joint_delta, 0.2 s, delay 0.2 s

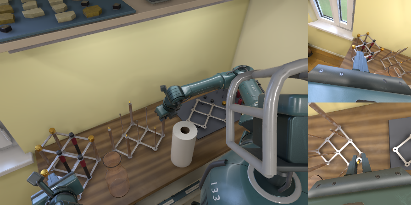R joints 76 66 -83 119 -118 83 78, 455 -305 146, 32 -14 -94, -40 -92 0, 14. L joints 88 67 -82 124 50 -50 -128, 537 205 317, 82 -30 -49, -34 -94 1, 0. Torso joints 325. Base. Camera 123 308 906, 38 -62 -69, -85 -52 -1

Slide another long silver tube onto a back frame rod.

R499499499499499499500515 B500500500
